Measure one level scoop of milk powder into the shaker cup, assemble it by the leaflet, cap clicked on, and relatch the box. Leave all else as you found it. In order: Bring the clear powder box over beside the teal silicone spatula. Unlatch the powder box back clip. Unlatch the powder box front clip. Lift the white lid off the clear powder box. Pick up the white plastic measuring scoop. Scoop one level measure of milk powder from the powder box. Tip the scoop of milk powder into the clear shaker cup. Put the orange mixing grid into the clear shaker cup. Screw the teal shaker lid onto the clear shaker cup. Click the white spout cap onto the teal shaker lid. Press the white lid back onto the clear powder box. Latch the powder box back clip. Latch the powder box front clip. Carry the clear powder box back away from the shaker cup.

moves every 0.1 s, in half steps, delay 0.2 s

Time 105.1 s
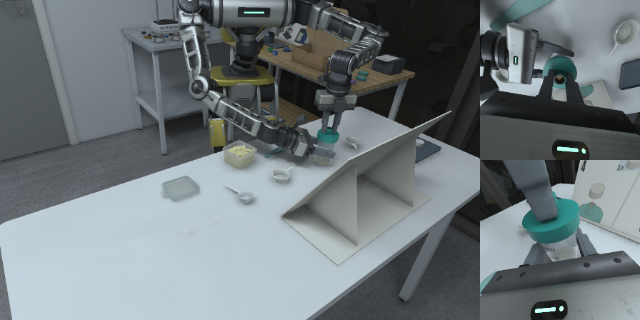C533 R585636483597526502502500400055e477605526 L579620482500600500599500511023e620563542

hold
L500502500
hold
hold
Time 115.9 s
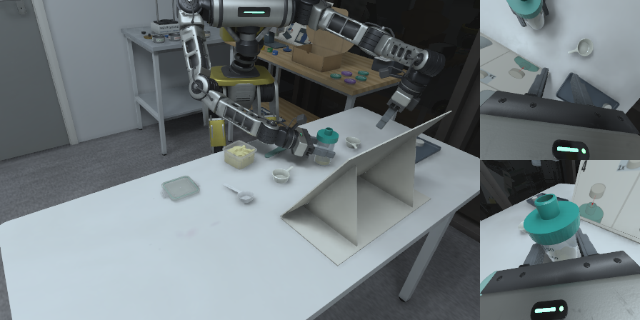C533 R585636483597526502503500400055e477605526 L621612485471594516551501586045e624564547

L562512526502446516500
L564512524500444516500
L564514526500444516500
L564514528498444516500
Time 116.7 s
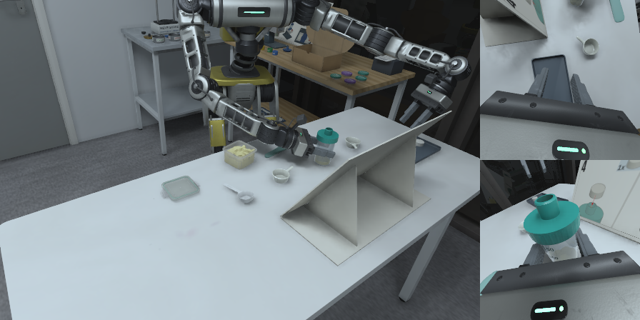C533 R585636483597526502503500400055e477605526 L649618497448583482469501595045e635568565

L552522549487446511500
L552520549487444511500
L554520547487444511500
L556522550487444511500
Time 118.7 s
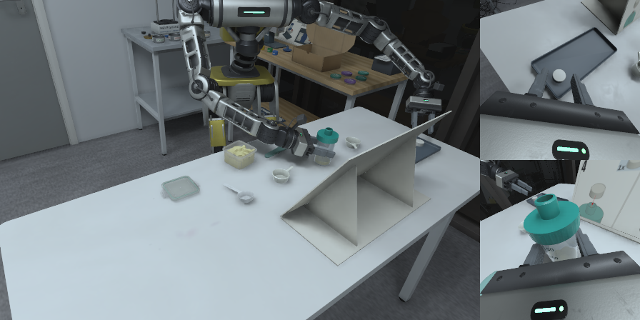C533 R585636483597526502503500400055e477605526 L677637519484563424402500520045e641568606

L497518490
L500508496
hold
hold
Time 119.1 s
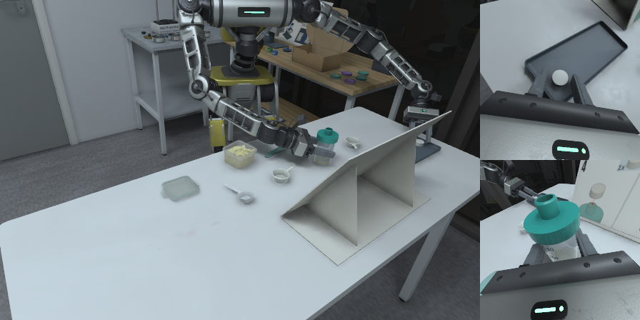C533 R585636483597526502503500400055e477605526 L676644516484563424402500520045e639575601

L500500500500500500475
hold
hold
hold
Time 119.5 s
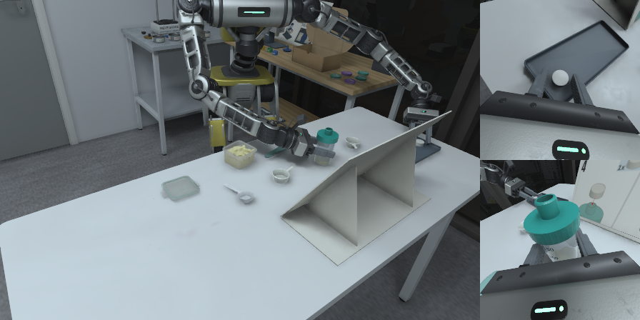C533 R585636483597526502503500400055e477605526 L676644516484563424402500520043e638576601

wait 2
L500488500
L496474498500502500500
L479458492500508500500
L453444485500516500500
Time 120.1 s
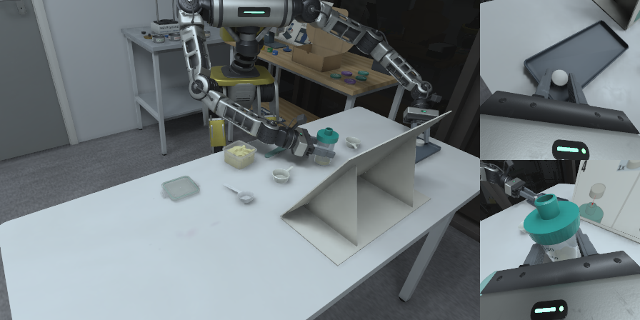C533 R585636483597526502503500400055e477605526 L676644515484563424402500520031e639575602

L424434475500526500500
L403432467500534502500
L389434461500538502500
L385438461500538500500
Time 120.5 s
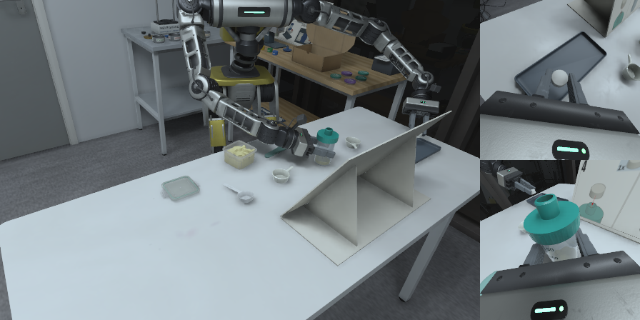C533 R585636483597526502503500400055e477605526 L667632512476563426405500531031e641566605

L383446461500540500500
L381452461500540502500
L377456458500540502500
L377460458498540500500
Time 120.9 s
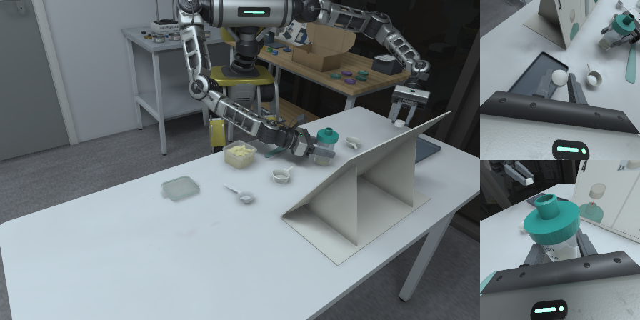C533 R585636483597526502503500400055e477605526 L642619504456563436417500556031e642562603

L377468458498538500500
L377474460500538500500
L379482460500538502500
L389490463500534502500
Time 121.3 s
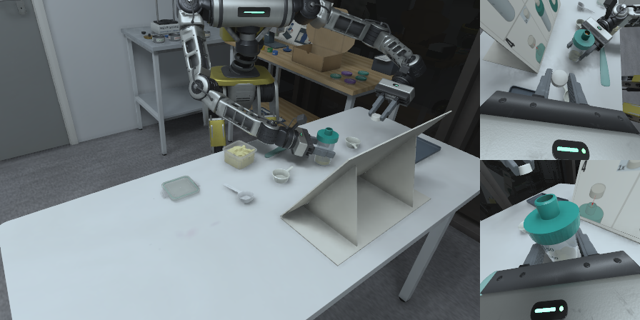C533 R585636483597526502503500400055e477605526 L616611495439563451437500578031e641570593

L414496472500526500500
L443496483500516500500
L473496491500508500500
hold
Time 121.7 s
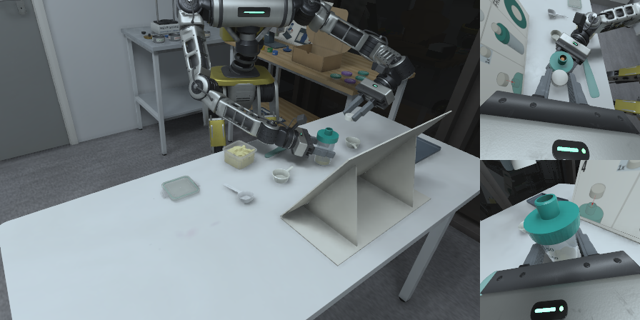C533 R585636483597526502503500400055e477605526 L593608488429563468459500591031e635578577

hold
hold
L492504497
L481506492
L467510487
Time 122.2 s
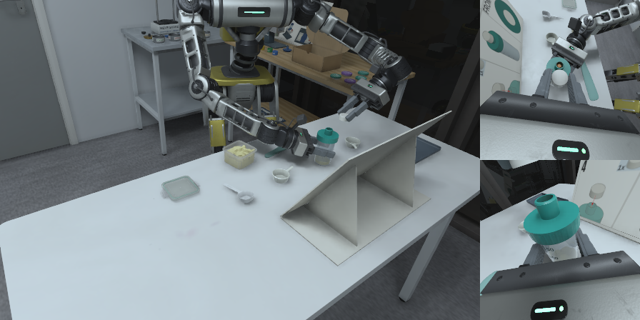C533 R585636483597526502503500400055e477605526 L589608486428563470462500592031e634579575

L458514482
L460518482
L469520487
L483522492
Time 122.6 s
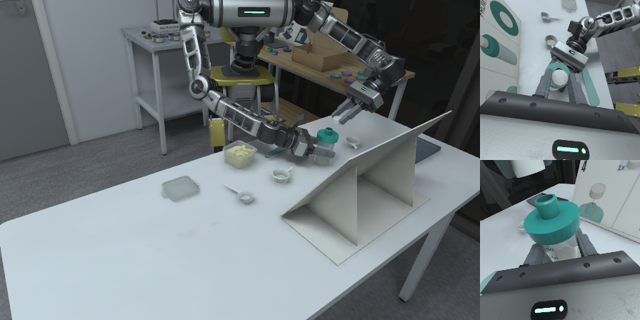C533 R585636483597526502503500400055e477605526 L583610484428563470462500592031e632581572

L494524497
L498522500
L500520500
L502520500
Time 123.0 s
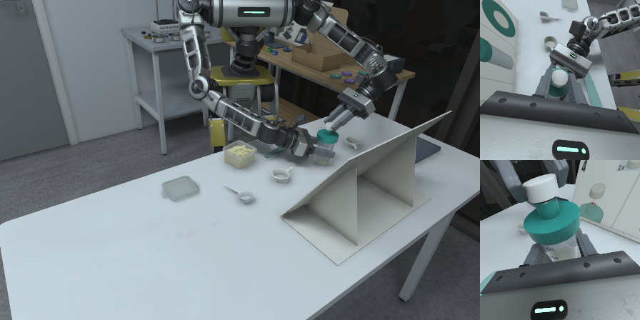C533 R585636483597526502503500400055e477605526 L578615482428563470462500592031e630583569

L502514500
L502518500
hold
L504518500
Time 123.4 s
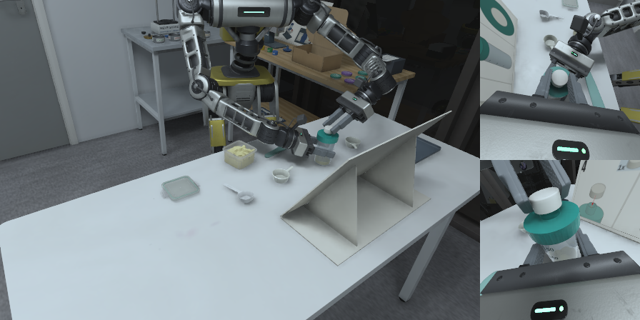C533 R585636483597526502503500400055e478605526 L578617482427562470462500592031e629585570

hold
L504514500
L504510502
L504504500
L504500500
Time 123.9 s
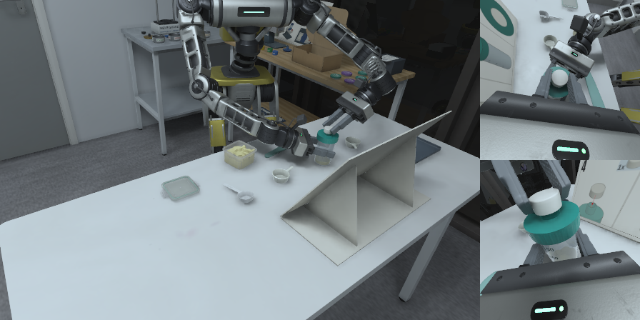C533 R585636483597526502502500400055e478605526 L578617482427562470462500593031e629585569

L504496500
L502492500
L502492500
hold
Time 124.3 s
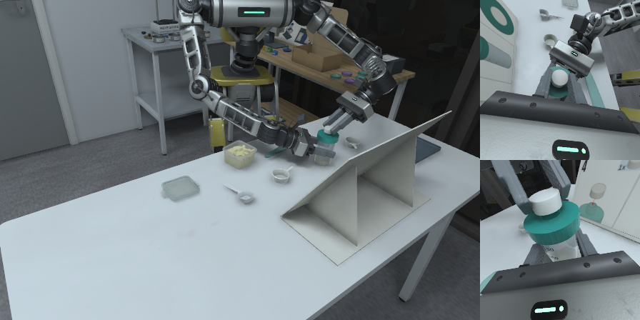C533 R585636483597526503503500400055e478605526 L578617482428562470462500592031e629584570

hold
R500500500 L500500500
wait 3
R500500500500500500540 L500500500500500500525
hold
hold
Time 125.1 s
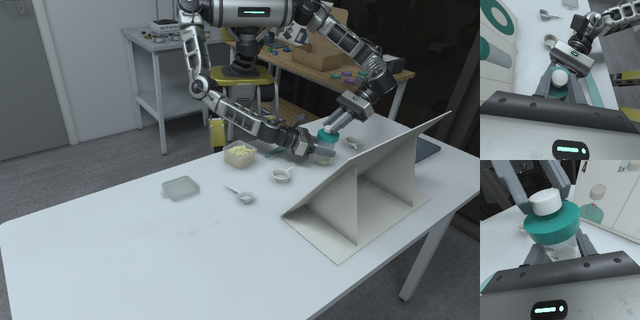C533 R585635483597526503503500400055e477605526 L578616482428563470462500592031e630584569

hold
hold
R490498499 L502492502
R476496500 L504480502
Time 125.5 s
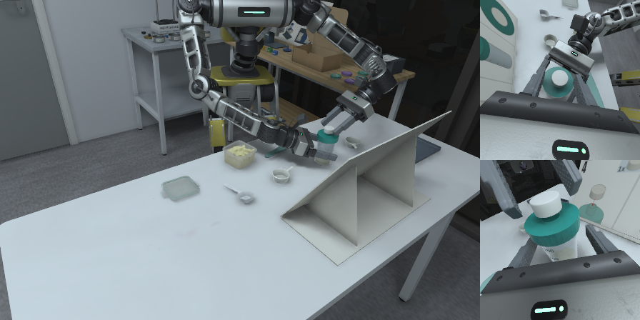C533 R585635483597526503503500400095e477605526 L578616482428563470462500592056e630584569

R454490498 L508468503
R438482498 L510462503500500500540
R434468498 L510464503500500500540
R440454500 L506472503500500500540
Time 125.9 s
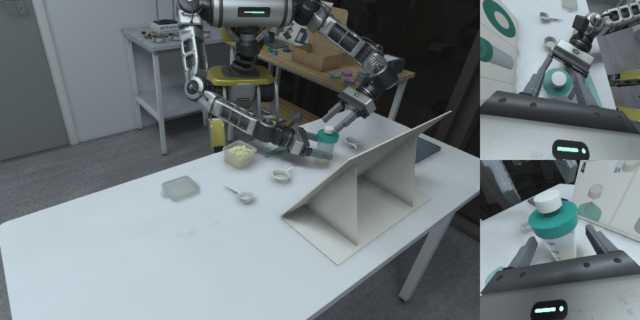C533 R580634483597526502503500400095e472606526 L579613482428563470462500592056e631583570

R456434498 L502486502
R474420498500500500516
R490426499
R498446502
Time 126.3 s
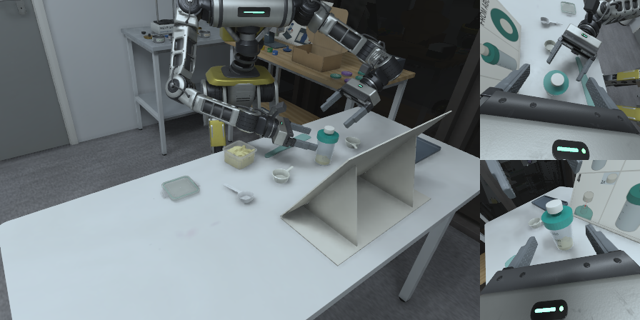C533 R568627483597526502502500400095e456605523 L580607483428563470462500592110e632580570

R500470500 L500500500
hold
hold
hold
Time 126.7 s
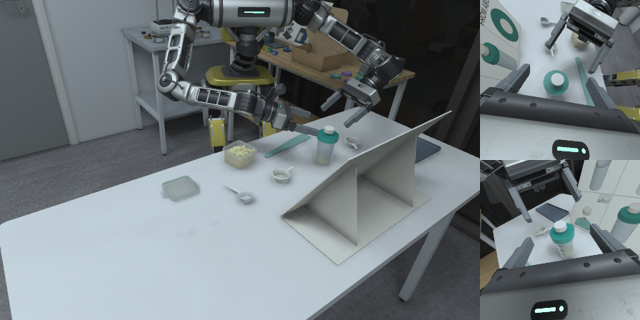C533 R566612482597526502502500400110e452601519 L580607483428563470462500592110e632580570

B500500497
B500500489
B500500479
R498500500 B500500470
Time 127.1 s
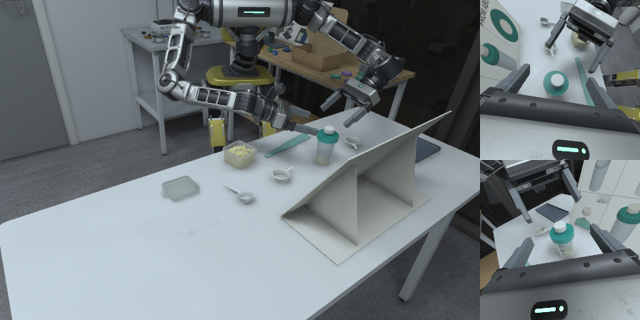C533 R565612482597526502502500400110e452601519 L580607482428563471462500593110e632580570

L498500498 B501500461
B501500453
B501500445
R498500500 B501500439
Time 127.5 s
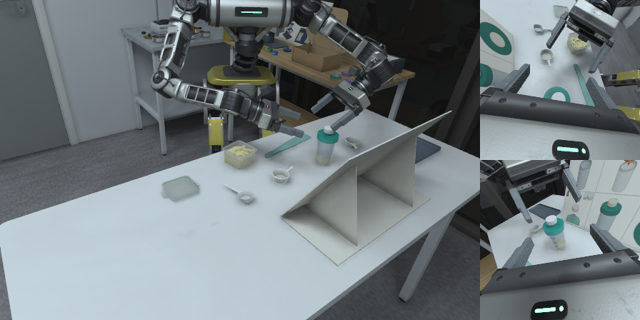C533 R554612477596526492492500400110e445601525 L568607476425563478472500596110e629580560

B501500433
L498500500 B501500428
B500500423
B500500420
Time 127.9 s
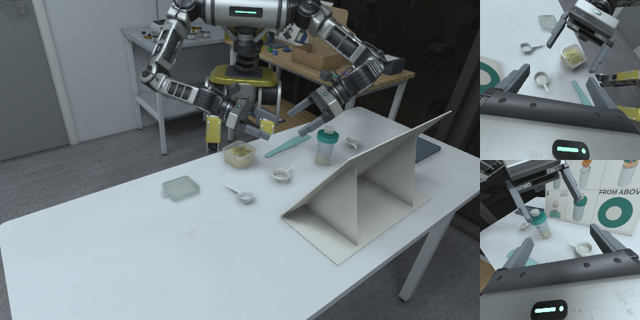C533 R534612472594526477476500403110e434601537 L548607468423563490488500599110e621580539

B501500419
B502500418
B501500418
R498500500 B501500420
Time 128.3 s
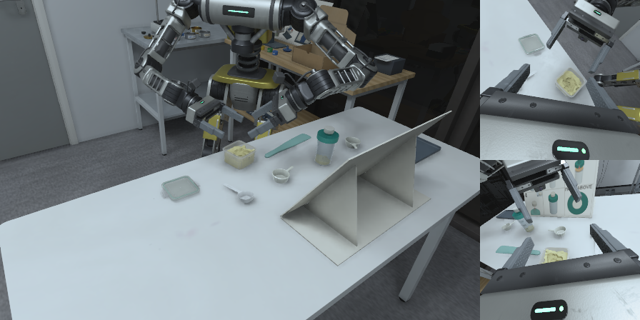C533 R504612470586526455454500411110e422601557 L517607463423563509511500599110e604580514

B501500422
B501500426
B501500430
R502500500 B501500436
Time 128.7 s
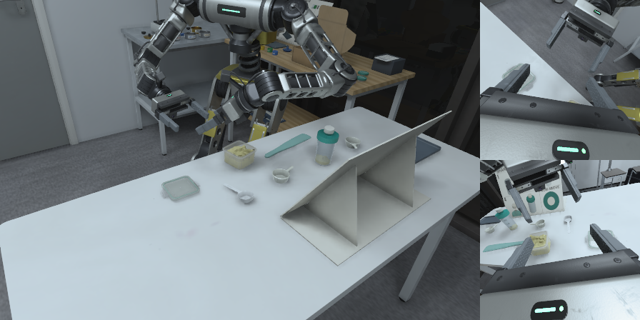C533 R471612476570526434432500427110e416601580 L481607466428563529538500593110e582580494

B501500443
R502500498 B500500450
B500500458
B500500466
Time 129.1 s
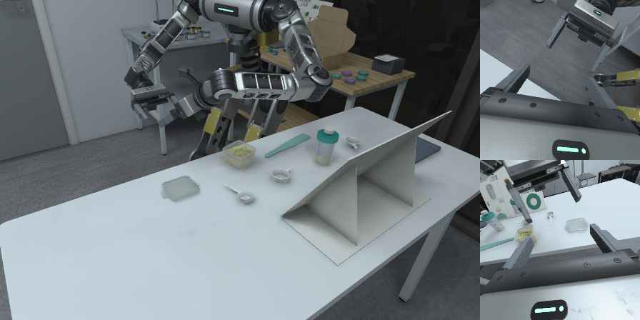C533 R449613485557526422419500441110e414601598 L458607474434563542554500584110e561580482

L502500498 B501500475
B501500484
R502500498 L502500498
B505500499
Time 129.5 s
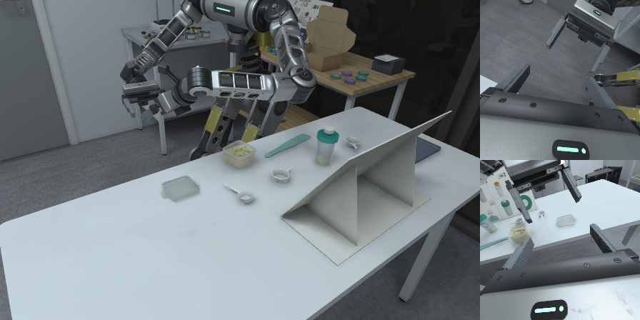C533 R440612492549526417414500449110e416601609 L447607479439563548562500579110e549580477

B513500501
B524500500
B534500500
B543500500
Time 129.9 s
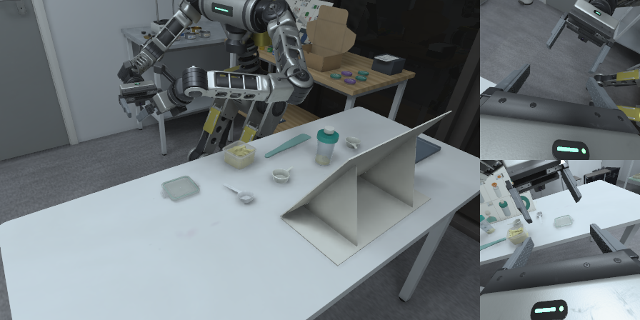C533 R438612490549526417414500449110e414601608 L445606478439563548562500578110e546580475

B551500500
B557500500
B562500500
L500500500 B566500500
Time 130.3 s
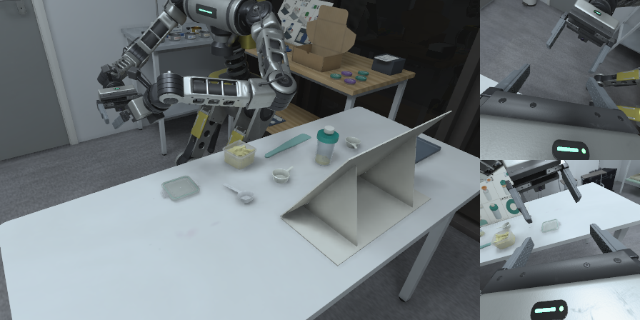C533 R422612476549526417414500449110e401601596 L430607464439563548562500579110e533580464

B568500500
B569500501
B568500501
B566500500
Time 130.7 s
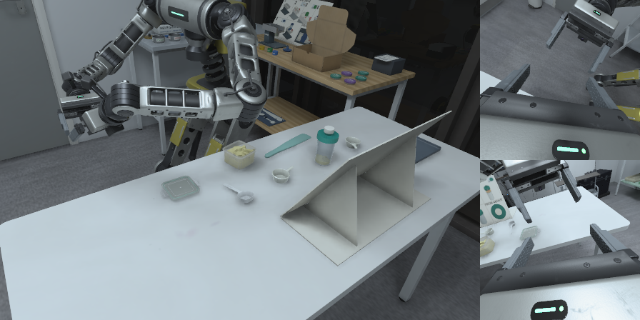C533 R401612457549526417414500449110e380601577 L408607445439563548562500579110e512580445

B563500500
B558500500
B551500500
B544500500
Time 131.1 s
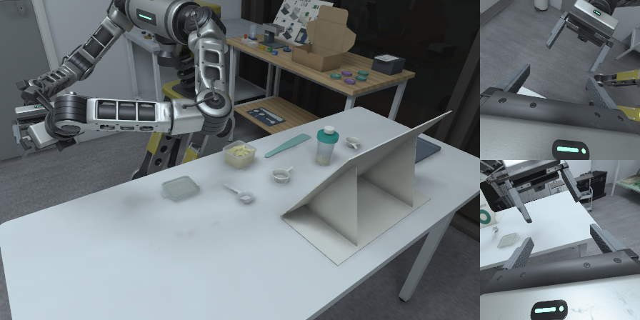C533 R382613440549526417414500449110e358601558 L390607428439563548562500579110e491580426

B535500500
B526500500
B516500500
B507500501
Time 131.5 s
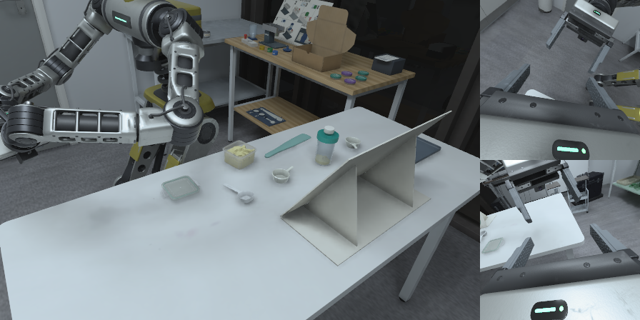C533 R366613426549526417414500449110e344601545 L374607414439563548562500579110e476580413

B501500504
B498500510
B498500517
B498500525
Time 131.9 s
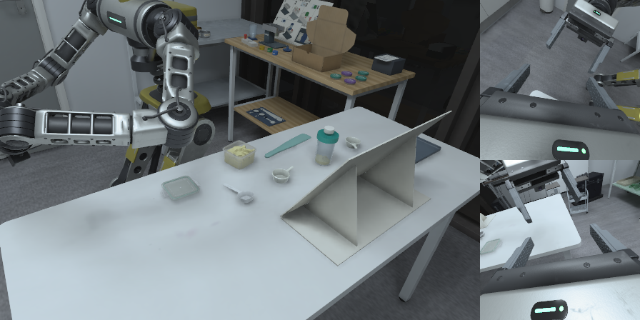C533 R365612424550526417414500448110e341601542 L373607412438563548561500579110e474580410

L502500498 B498500532
R502500500 B497499539
B496499546
R502500500 B495500552
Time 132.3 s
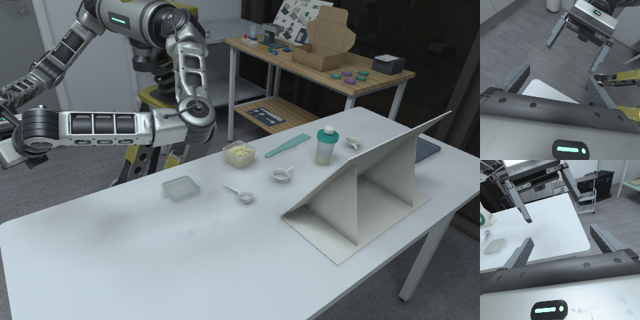C533 R375612419556526422419500442110e341601536 L383607408435563543555500584110e483580414

B495500557
R502500498500498500500 B494500562
L500500500 B494500567
L502500500 B493500572
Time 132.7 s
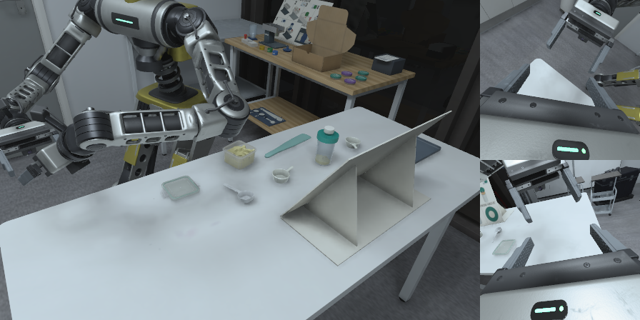C533 R395612412568526432429500429110e342601522 L405607402429563532540500591110e501580424

B493499575
B493499578
B493499581
B492500583
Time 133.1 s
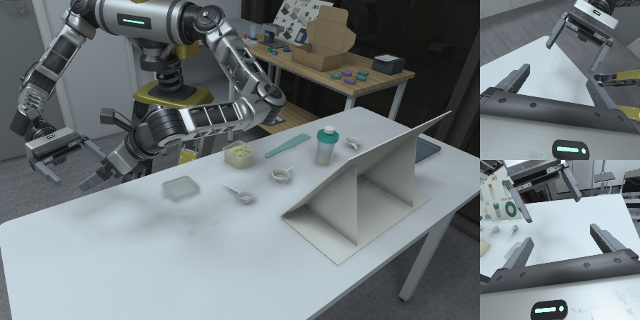C533 R422612408582526449447500415110e347601504 L435607400423563515520500598110e523580442

B492500584
B492499585
R500500500 L500500500 B492499585
B492499584
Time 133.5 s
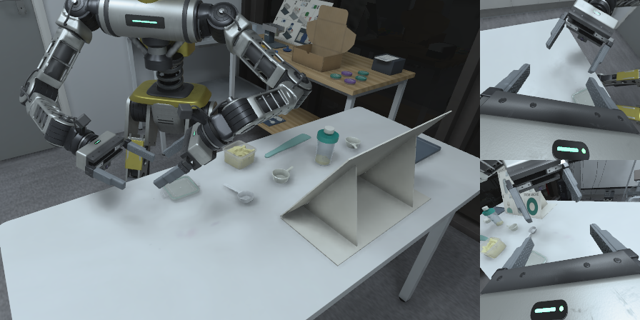C533 R455612411592526471470500405110e358601485 L469607406422563496495500600110e544580468

B493500582
B493500580
B493499577
B493499574
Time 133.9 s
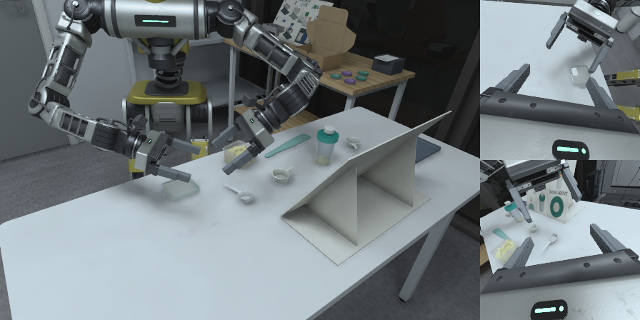C533 R485612421596526495494500400110e373601469 L500606421426563476470500595110e557580499

B493500571
B494500566
B494500561
B495499556
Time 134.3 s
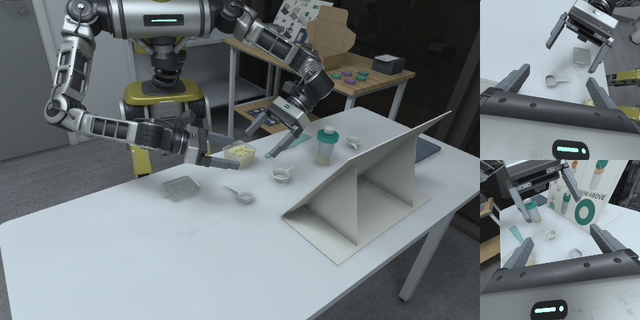C533 R509612437595526516516500401110e389601459 L523607439433563461450500586110e562580529

R498500500 L498500500 B495500550
R498500498 B496500543
B497500537
L498500498 B497500530
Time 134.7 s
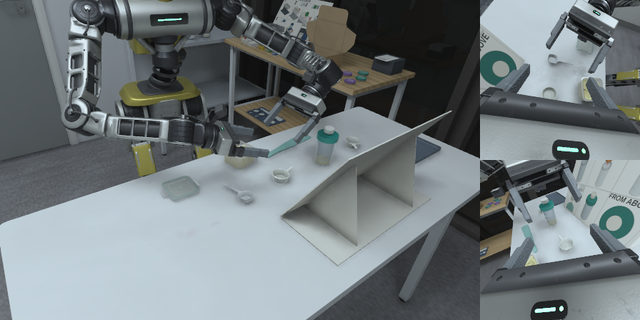C533 R524612451591526531532500405110e403601453 L538606456440563450436500577110e562580552

B498500523
R498500500 B498500516
R498500498500502500500 L500500498 B499500509
hold
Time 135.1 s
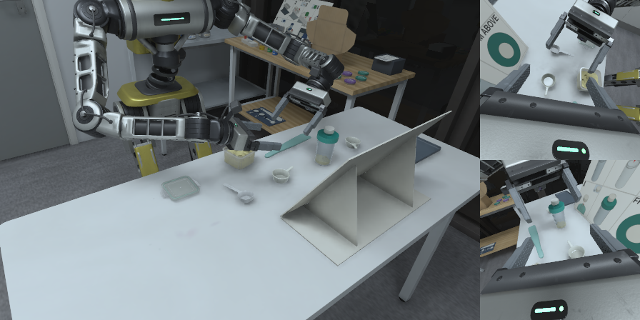C533 R531612459589526539540500408110e411601451 L544606465444563446430500572110e560580564

hold
hold
hold
R482498494498498502500
